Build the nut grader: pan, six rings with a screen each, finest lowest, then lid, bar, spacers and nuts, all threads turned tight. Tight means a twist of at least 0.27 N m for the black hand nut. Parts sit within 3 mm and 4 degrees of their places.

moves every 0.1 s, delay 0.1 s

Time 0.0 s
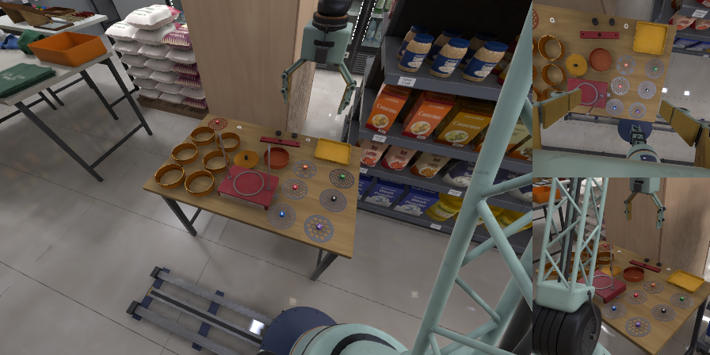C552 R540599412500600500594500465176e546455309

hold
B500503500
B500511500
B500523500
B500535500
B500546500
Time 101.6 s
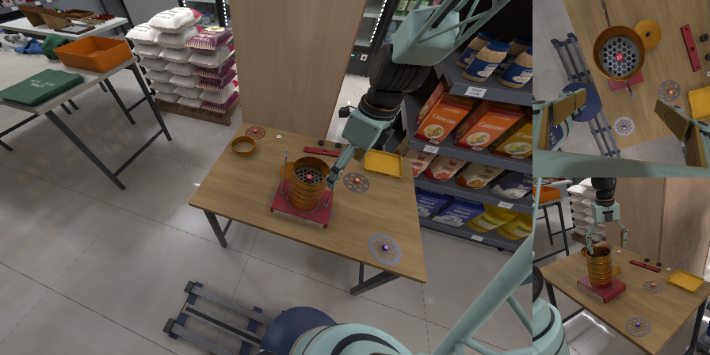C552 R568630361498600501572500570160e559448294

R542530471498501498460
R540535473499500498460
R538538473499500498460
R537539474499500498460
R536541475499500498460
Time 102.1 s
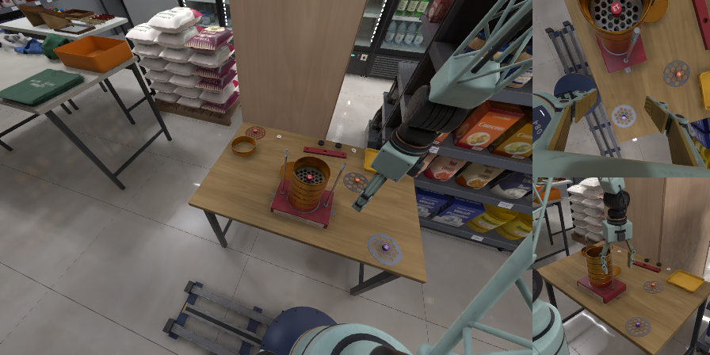C552 R590648345498600501572501569103e577454303

R535542476499500498460
R534543476499500498460
R534544478499500498466
R534544477
R533545478
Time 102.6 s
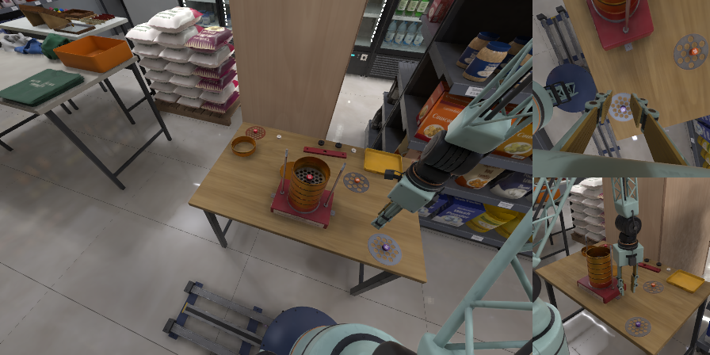C552 R607669334499600500572501569040e599468316

R532545478
R529544481
R525540484
R519534488
R514528491
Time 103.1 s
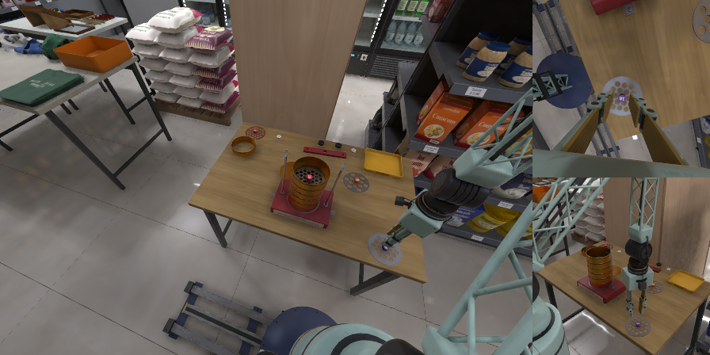C552 R621690324498600500572501570041e623488325

R508520495
R504512498
R501506500
R500502500
hold
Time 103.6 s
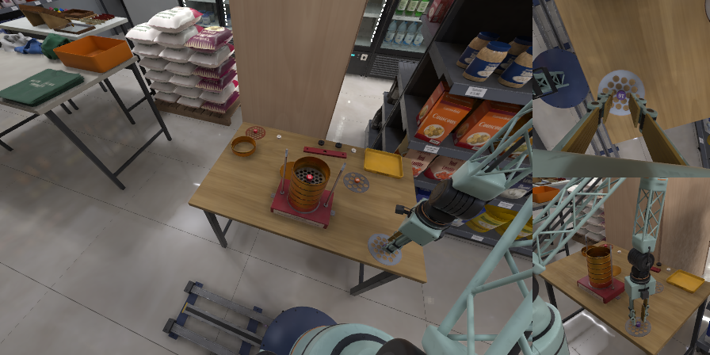C552 R624696323499600500572500569040e628494328

hold
R500504500
R500509500
R500515500
R499516500
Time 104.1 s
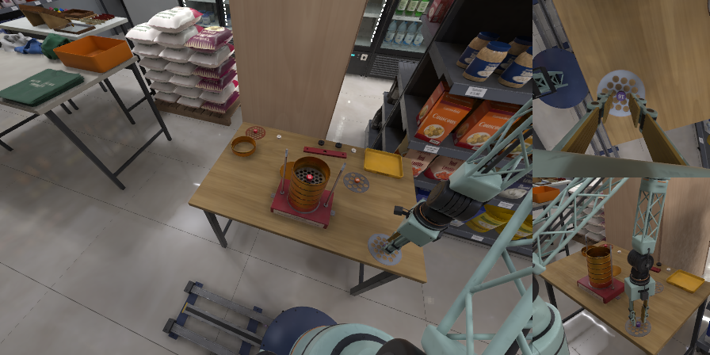C552 R624699323500600500572500570040e629495329

R500514500
R500509500
hold
R500501500
hold
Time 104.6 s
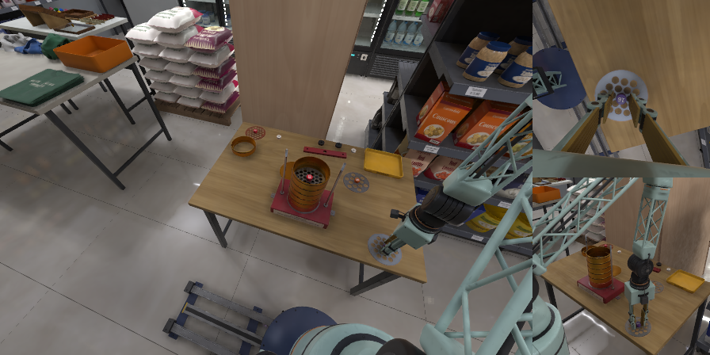C552 R623704323500600500572500570040e632502333

R500501500500500500482
hold
hold
hold
hold
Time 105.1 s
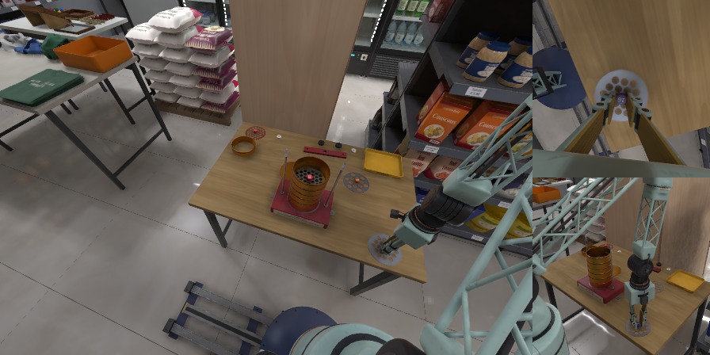C552 R623704323500600500572500570025e632502333

hold
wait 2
R499494500
R497487501
R490476503
R481468505
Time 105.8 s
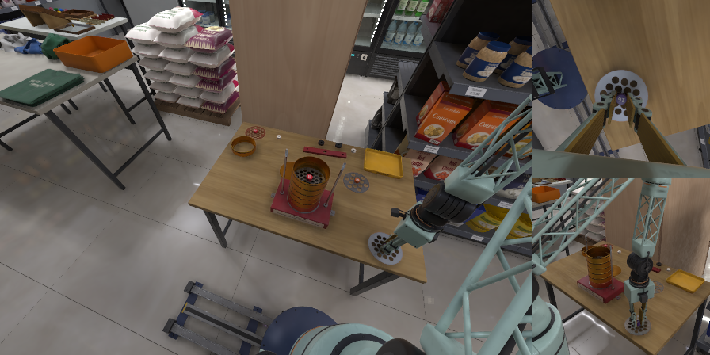C552 R623700323500600500572500569024e630500332

R472460508
R467455509
R465454511500500500500
R463454511
R462456511
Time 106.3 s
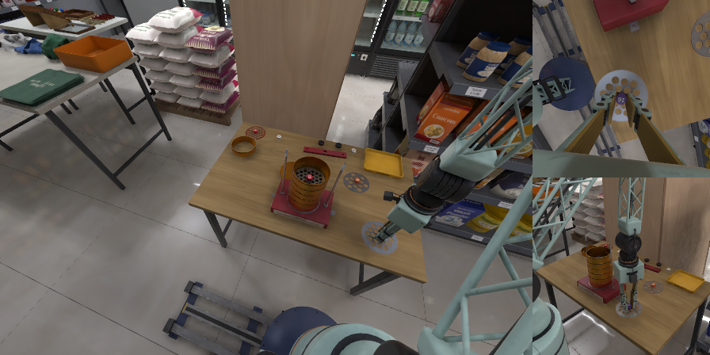C552 R607679328501600500572499569024e608479326

R462456512
R461455512
R460456513
R458458513
R457460513
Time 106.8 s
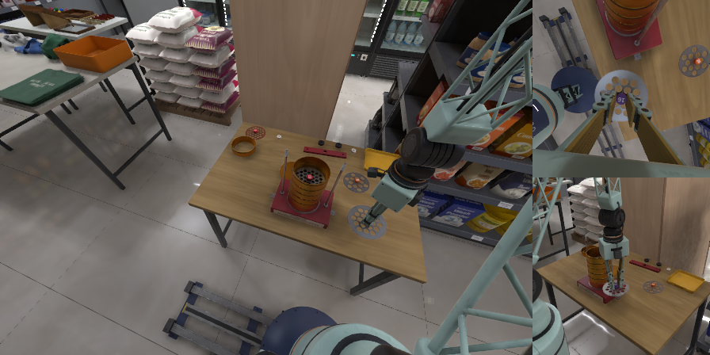C552 R585655334502600500572499569024e575456306

R456461514
R455463515
R454466518
R453469521
R454474527
